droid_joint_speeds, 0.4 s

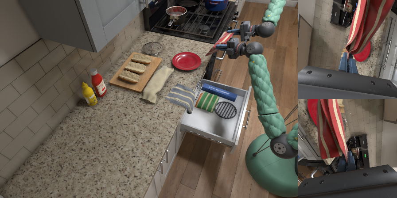R joints 77 47 -106 130 -5 -87 13, 713 -148 644, 94 -7 -33, 33 -3 94, 4. L joints 19 22 -37 126 -6 -62 -52, 733 30 643, 91 -27 -32, -32 4 -95, 4. Torso joints 869. Base. Camera 567 1069 1366, 37 -53 -76, -87 -49 -8

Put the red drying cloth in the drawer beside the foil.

[-0.18, -0.03, -0.14, -0.11, -0.27, 0.12, 0.12, 1.00, -0.28, -0.03, -0.02, -0.07, -0.36, 0.15, 0.15, 1.00, 0.002, 0.000, 0.000, 0.000]
